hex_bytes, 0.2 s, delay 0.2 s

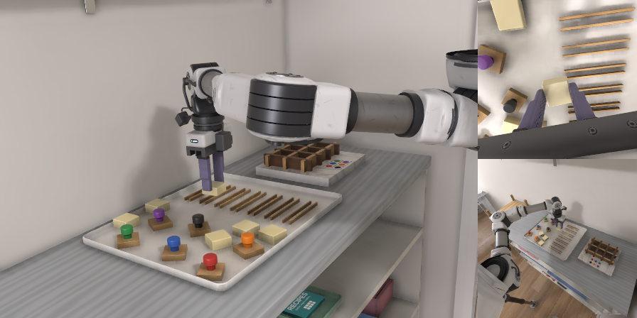R -77 362 1029, 0 100 0, 49 0 87, 38. Base. Camera 435, -2 29 96, 100 6 0

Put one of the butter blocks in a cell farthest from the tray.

7D6A667D280480182FAB9800800800
